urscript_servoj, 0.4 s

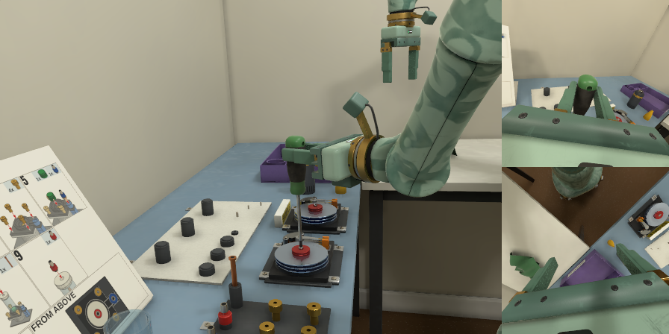R joints 104 28 -101 103 -111 97 -127, 433 -89 295, -1 3 -100, 15 99 2, 110. L joints 19 88 -76 115 -63 -68 -7, 401 428 214, 99 -12 -5, -11 -99 2, 33. Torso joints 418. Base. Camera -6 1015 380, 64 -73 -25, -76 -64 -7
servoj([1.8139, 0.4806, -1.7579, 1.7966, -1.9367, 1.6967, -2.2192]) # right
rq_move(0) # right
servoj([0.3340, 1.5435, -1.3222, 1.9989, -1.0980, -1.1879, -0.1289]) # left
rq_move(179) # left
set_torso([0.418])
set_base([0.000, 0.000, 0.0000])

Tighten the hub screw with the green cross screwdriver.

servoj([1.8140, 0.4793, -1.7581, 1.7945, -1.9363, 1.6972, -2.2203]) # right
servoj([0.3456, 1.5672, -1.3084, 1.8529, -1.5037, -1.0766, 0.1755]) # left
rq_move(255) # left
set_base([0.000, 0.000, 0.0001])
